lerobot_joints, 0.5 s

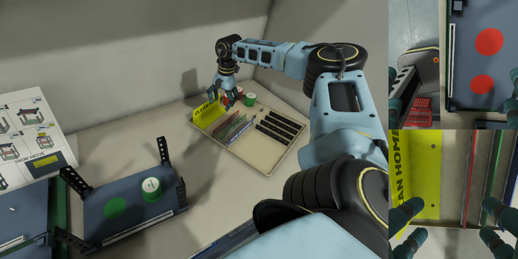R joints 110 67 -122 70 -79 79 -11, 502 -510 993, 1 -2 -100, -98 -20 -1, 58, tips 19 -37 131, 19 37 131, -19 37 131, -19 -37 131. L joints 99 101 -89 124 -81 97 14, 333 398 1056, -1 -8 -100, 99 -17 0, 112, tips 19 66 131, 19 -66 131, -19 -66 131, -19 66 131. Torso joints 744. Base. Head -39 46. Camera 115 -50 1445, 54 -44 -72, -63 -78 0
{"right_j1.pos": 109.7, "right_j2.pos": 66.7, "right_j3.pos": -122.1, "right_j4.pos": 69.7, "right_j5.pos": -78.8, "right_j6.pos": 79.2, "right_j7.pos": -11.3, "right_grip.pos": 52, "right_thumb_x.pos": 18.9, "right_thumb_y.pos": -37.2, "right_thumb_z.pos": 131.3, "right_index_x.pos": 18.6, "right_index_y.pos": 37.1, "right_index_z.pos": 130.9, "right_middle_x.pos": -18.6, "right_middle_y.pos": 37.3, "right_middle_z.pos": 130.9, "right_ring_x.pos": -18.6, "right_ring_y.pos": -36.7, "right_ring_z.pos": 130.7, "left_j1.pos": 98.5, "left_j2.pos": 100.8, "left_j3.pos": -89.0, "left_j4.pos": 124.0, "left_j5.pos": -81.3, "left_j6.pos": 97.3, "left_j7.pos": 14.3, "left_grip.pos": 100, "left_thumb_x.pos": 18.6, "left_thumb_y.pos": 66.1, "left_thumb_z.pos": 131.0, "left_index_x.pos": 18.6, "left_index_y.pos": -66.1, "left_index_z.pos": 131.0, "left_middle_x.pos": -18.6, "left_middle_y.pos": -66.1, "left_middle_z.pos": 131.0, "left_ring_x.pos": -18.6, "left_ring_y.pos": 66.1, "left_ring_z.pos": 131.0, "t1.pos": 743.9, "forward.pos": 0.0, "left.pos": 0.0, "turn_left.pos": 0.0, "pan.pos": -39.1, "tilt.pos": 46.0}

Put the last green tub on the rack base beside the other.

{"right_j1.pos": 107.8, "right_j2.pos": 72.7, "right_j3.pos": -124.4, "right_j4.pos": 67.6, "right_j5.pos": -97.0, "right_j6.pos": 63.2, "right_j7.pos": -31.1, "right_grip.pos": 52, "right_thumb_x.pos": 18.8, "right_thumb_y.pos": -37.3, "right_thumb_z.pos": 131.3, "right_index_x.pos": 18.6, "right_index_y.pos": 36.8, "right_index_z.pos": 130.9, "right_middle_x.pos": -18.6, "right_middle_y.pos": 37.1, "right_middle_z.pos": 131.0, "right_ring_x.pos": -18.6, "right_ring_y.pos": -37.0, "right_ring_z.pos": 130.8, "left_j1.pos": 98.5, "left_j2.pos": 100.8, "left_j3.pos": -89.0, "left_j4.pos": 124.1, "left_j5.pos": -81.3, "left_j6.pos": 97.3, "left_j7.pos": 14.3, "left_grip.pos": 100, "left_thumb_x.pos": 18.6, "left_thumb_y.pos": 66.1, "left_thumb_z.pos": 131.0, "left_index_x.pos": 18.6, "left_index_y.pos": -66.1, "left_index_z.pos": 131.0, "left_middle_x.pos": -18.6, "left_middle_y.pos": -66.1, "left_middle_z.pos": 131.0, "left_ring_x.pos": -18.6, "left_ring_y.pos": 66.2, "left_ring_z.pos": 131.0, "t1.pos": 743.9, "forward.pos": 0.0, "left.pos": 0.0, "turn_left.pos": 0.0, "pan.pos": -39.0, "tilt.pos": 46.1}
